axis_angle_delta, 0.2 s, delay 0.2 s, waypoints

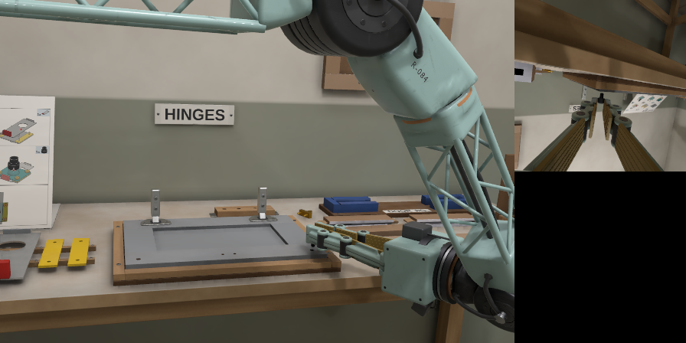R 419 -779 63, 87 50 -4, -50 87 -1, 13. Camera -433 -416 377, 94 -26 -21, -26 -97 5

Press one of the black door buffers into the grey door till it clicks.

position: -0.1 0.1 -0.4; gripper: 0.0
